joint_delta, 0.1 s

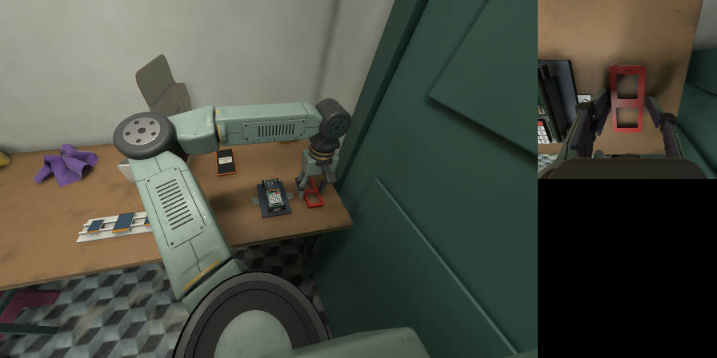R joints -31 106 82 121 72 89 89, 569 -214 21, 0 0 -100, 0 -100 0, 62. Torso joints 501. Base. Camera 234 -14 470, 66 -12 -74, -18 -98 0

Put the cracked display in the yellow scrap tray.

R499508485493485510503500 B500500500
